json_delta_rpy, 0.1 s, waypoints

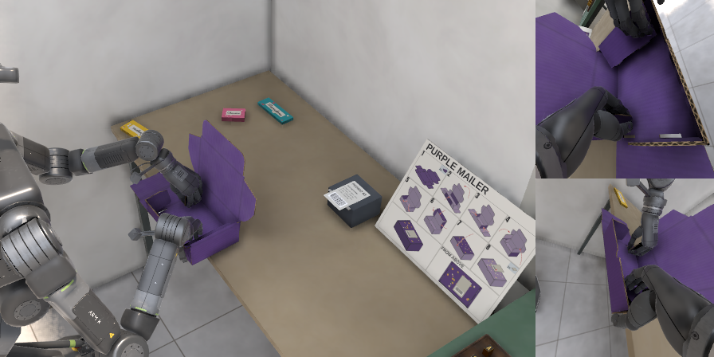R 395 -107 835, 11 -2 -99, 52 86 4, 59, tips 15 10 124, 21 84 125, 4 85 125, -13 84 121, -27 86 109. L 498 81 798, 16 10 -98, -44 90 2, 0, tips 15 -37 124, 21 -50 124, 5 -50 124, -12 -48 121, -27 -50 109. Base. Camera -50 -1238 2166, 40 63 -67, 84 -54 0

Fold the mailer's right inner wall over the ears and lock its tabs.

{"right": {"position": {"x": 4.5, "y": 9.3, "z": 0.7}, "rotation": {"roll": -2.1, "pitch": 1.5, "yaw": -7.2}, "grip": 0.63, "thumb": {"thumb_x": 0.1, "thumb_y": 0.3, "thumb_z": 0.6}, "index": {"index_x": 0.6, "index_y": 0.9, "index_z": 0.6}, "middle": {"middle_x": 0.6, "middle_y": 0.5, "middle_z": -0.4}, "ring": {"ring_x": 0.7, "ring_y": -1.9, "ring_z": 0.1}, "little": {"little_x": 0.0, "little_y": 0.1, "little_z": -0.2}}, "left": {"position": {"x": -3.4, "y": 2.2, "z": -24.0}, "rotation": {"roll": 0.9, "pitch": 1.1, "yaw": -0.5}, "grip": 0.01, "thumb": {"thumb_x": 1.8, "thumb_y": -18.1, "thumb_z": -6.2}, "index": {"index_x": -0.2, "index_y": 5.5, "index_z": -2.0}, "middle": {"middle_x": 0.0, "middle_y": 0.9, "middle_z": -0.4}, "ring": {"ring_x": 0.2, "ring_y": 0.0, "ring_z": -0.3}, "little": {"little_x": -0.3, "little_y": -0.7, "little_z": 0.1}}, "base": {"forward": 0.1, "left": -0.3, "turn_left": 0.0}}
